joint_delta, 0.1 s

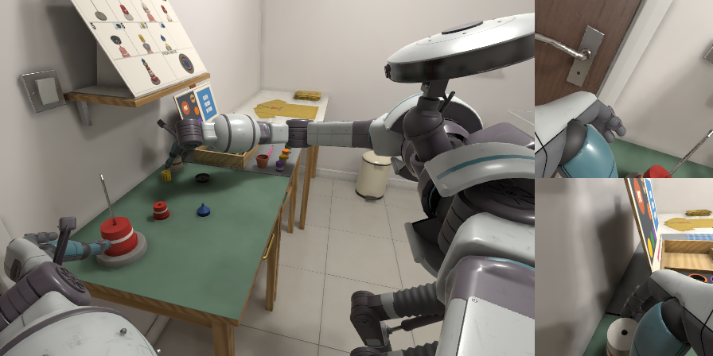R joints 104 38 -66 86 22 -101 136, 957 -319 843, 57 -1 -82, 0 -100 1, 69, tips 22 13 153, 30 103 155, 6 102 155. L joints 126 72 -96 102 111 -18 46, 829 281 946, 16 -85 -50, -98 -18 -2, 92, tips 21 -2 153, 30 -114 155, 6 -114 154. Torso joints 286. Base. Camera 358 620 1359, 19 -85 -49, -97 -23 3

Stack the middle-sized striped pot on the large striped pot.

R499502501502502503499491t500505500i500495500m500495500 L500500500500499500501499t500499500i500501500m500500500 B500500500
